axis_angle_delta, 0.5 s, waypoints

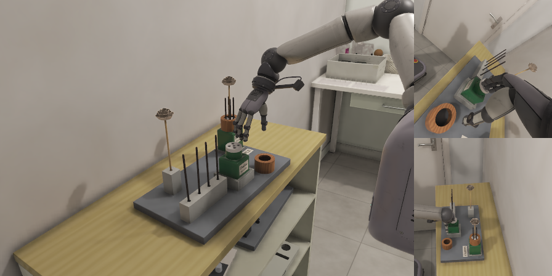R 483 -194 152, 0 0 -100, 14 99 0, 72, tips 12 -3 104, 18 82 105, 4 81 105, -11 82 102. Base. Camera 40 543 548, 58 -69 -43, -78 -62 -5

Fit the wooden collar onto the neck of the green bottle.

position: -0.9 -2.1 -1.5; rotation: 0.01 0.00 1.00 29.3; thumb: 0.0 -0.1 0.0; index: 0.0 0.0 0.0; middle: 0.0 0.0 0.0; ring: 0.0 0.0 0.0
base: 0.0 0.0 0.0
